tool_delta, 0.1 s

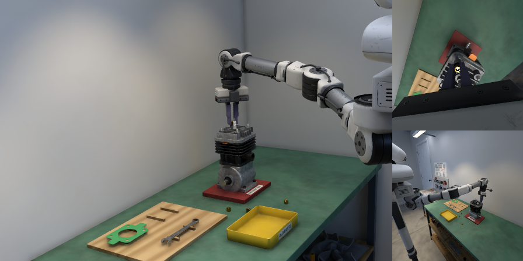R 106 430 1807, -1 100 0, 98 1 20, 12. Base. Camera 680, -1 25 97, 100 6 0

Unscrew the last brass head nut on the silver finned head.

R499500499500501441488 B500500500
